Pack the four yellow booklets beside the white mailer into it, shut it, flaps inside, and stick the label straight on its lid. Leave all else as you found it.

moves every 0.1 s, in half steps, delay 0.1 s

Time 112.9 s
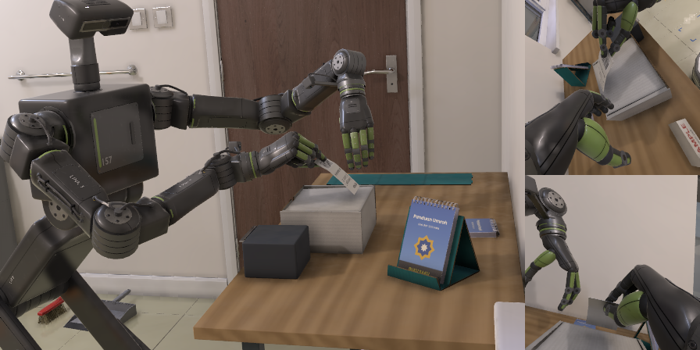C514 R527599653588544516547416472000t515538624i517549625m506545565r490542558l478541552e421613598 L549602687511598519511480597082t515502624i521405626m504405625r488404621l472404607e503584747

R483524503 L496498498
R480522505499500498500 L491500484
R478524506499500498500 L484504465
R481526504 L479506448
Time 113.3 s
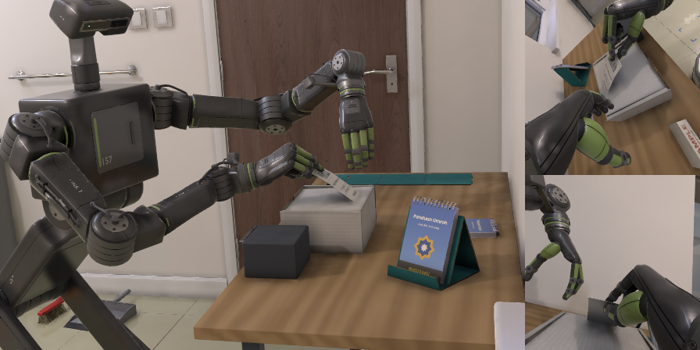C514 R525605654589543516546416472000t515538624i517549625m506545565r490542558l478541552e418616598 L548602685511598519511480597082t515502624i521405626m504405625r488404621l472404607e503584747

R483528503501500497500 L474508436500498500500
R485528502 L475510433
R488528503499500498500e490514503 L476512435
R490522503499500498500e494508501 L479518448
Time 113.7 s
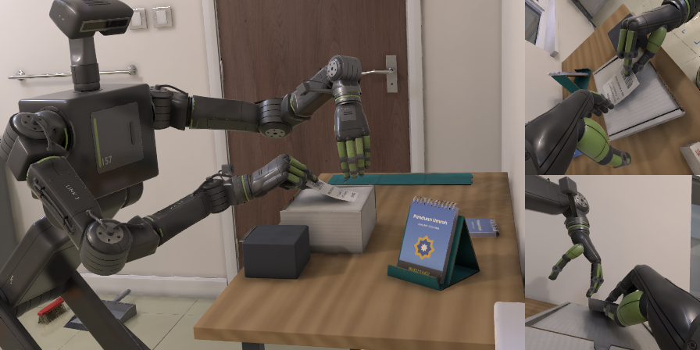C514 R521612654589542516545415472000t515538624i517549625m506545565r490542558l478541552e414621599 L543605671510598519510480597082t515502624i521405626m504405625r488404621l472404607e503586737

R494516501 L485524462
L490526476
L494526485
L496520493
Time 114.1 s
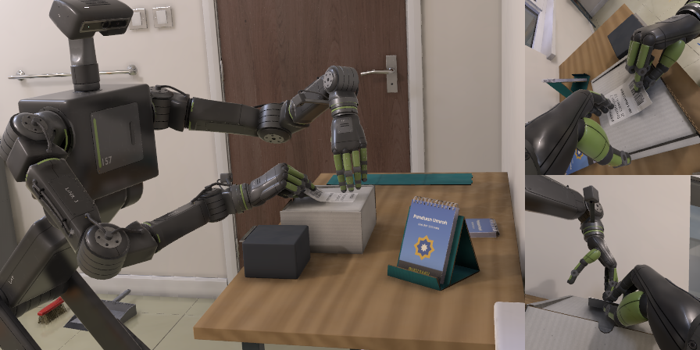C514 R520615655590541516544415472000t515538624i517549625m506545565r490542558l478541552e413622600 L541611663510598519510480597082t515502624i521405626m504405625r488404621l472404607e503588733

L496512498
R497498499
Li501498499
Li501497499
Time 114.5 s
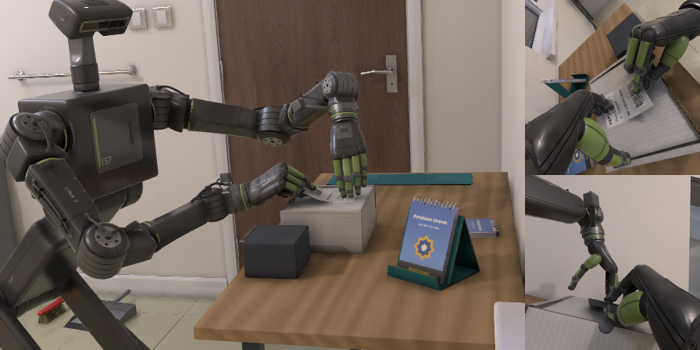C514 R520615655590541516544415473000t515538624i517549625m506545565r490542558l478541552e413622600 L541612662510598518510481598081t515502624i520407626m504405625r488404621l472404607e503589734

hold
Li501496499
hold
hold
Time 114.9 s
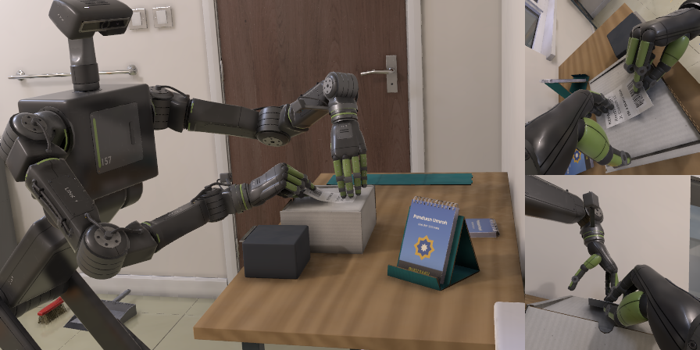C514 R520615655590541516544415472000t515538624i517549625m506545565r490542558l478541552e413622600 L541612662510598518510481598081t515502624i521406625m504405625r488404621l472404607e503589734

Li501496500
hold
R497498499t502506498r499501499 Lm499500500
hold
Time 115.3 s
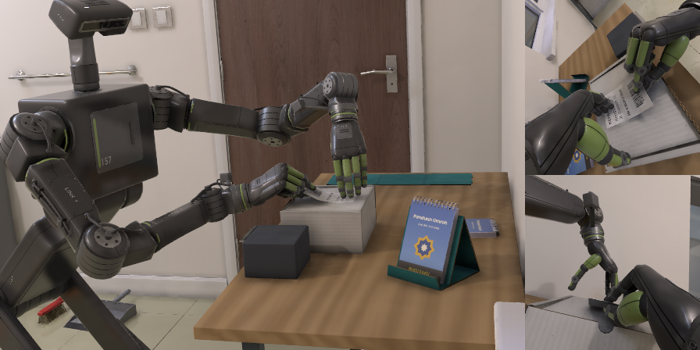C514 R520615655590541516544415472000t515538624i517549625m506545565r490542558l478541552e413622600 L541612662510598518510481598082t515502624i521405625m504404625r488404621l472404607e503589734

hold
R497496499t501503499i500497499 Li501496499
R499494498t499500500i500499500r501500500
R501492497t500498500i500502500 Lm501500500
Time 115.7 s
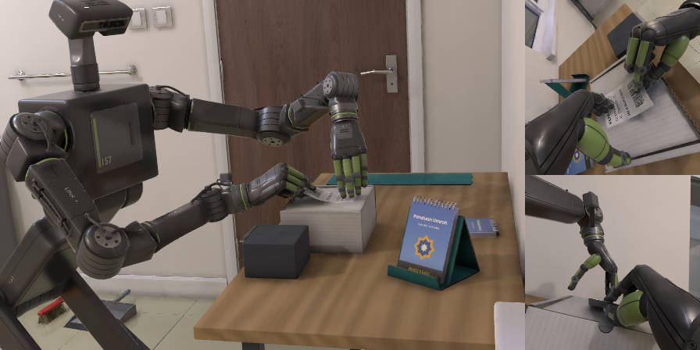C514 R520615655590541516544415472000t515538624i517549625m506545565r489542557l478541552e413622600 L541612663510598518510481598082t515502624i521405625m503405625r488404621l472404607e503589734

R502492496t500496500i500504500 Li500496500
R502492496t500489500i498515500m500499502r500499502l500500502
R502492496t500487500i498520500m500499505l501498503
R502492496t500487500i498517500m500500506r500498506l500499502
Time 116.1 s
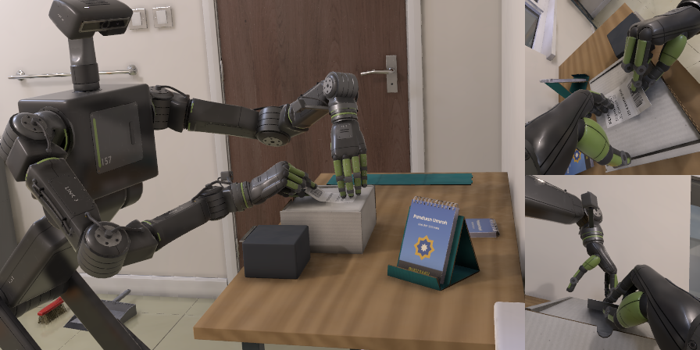C514 R521614654590541516544415472001t515533624i517552626m506544565r491542558l478541553e414622599 L541612663510598518510481598082t515502624i521405626m504405625r488404621l472404607e503589734

R503490498t500491500i499506500l501498503
R503490498t501494500m500501503r500499504l501498503
R501492497m500500502l501499503
Rt501499501m500500502r500500502 Li500495499
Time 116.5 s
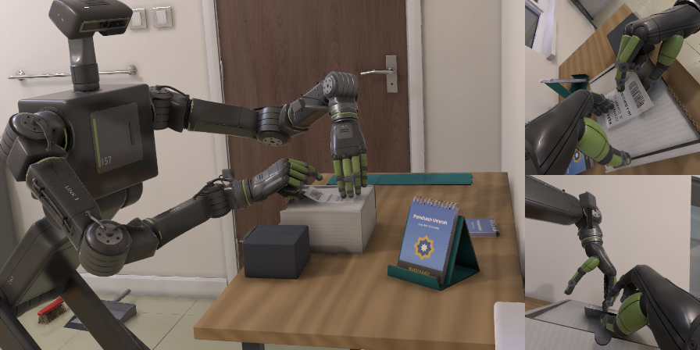C514 R522612654590541516544415473021t514520624i515567626m506544571r491540564l479539557e415621599 L541612663510598518510481598082t515502624i521405626m504405625r488404621l472404607e503589734

Rt501501501m500500502
Rt501503501l500500501
R497498499t501503500m500500501
Rt501503500
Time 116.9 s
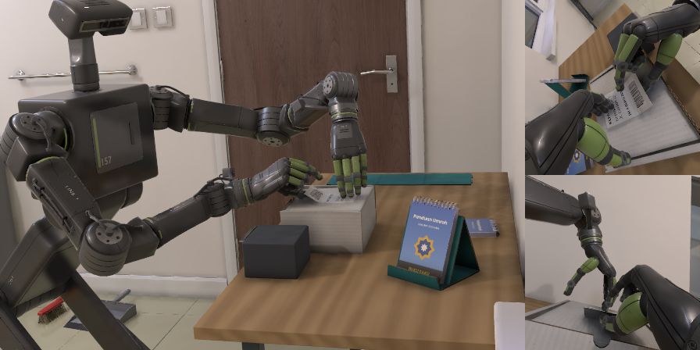C514 R522612654590541516544415473020t515520625i515566625m507544573r491540565l479539559e415621599 L541612663510598518510481598082t515502624i521405626m504405625r488404621l472404607e503589734

R496498500t501503500
Rt501503500
Rt501503500 Li501495498
R496496500t501503500
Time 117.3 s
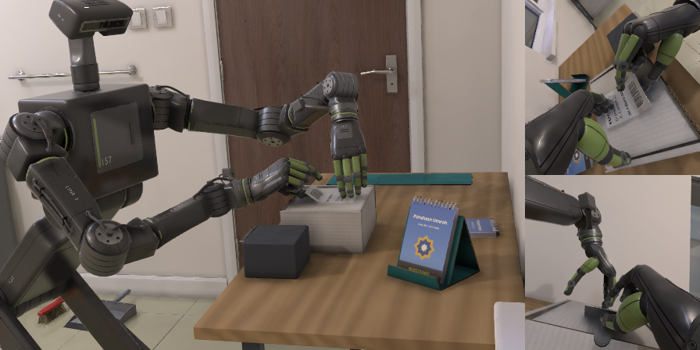C514 R522612654590541516544415472018t515522625i515566625m507544574r491540565l479538559e414621599 L541612663510598517510481598082t515502624i521405626m504405625r488404621l472404607e503589734

Rt501503499
R494498501
Li500496500m499499501
R493496500
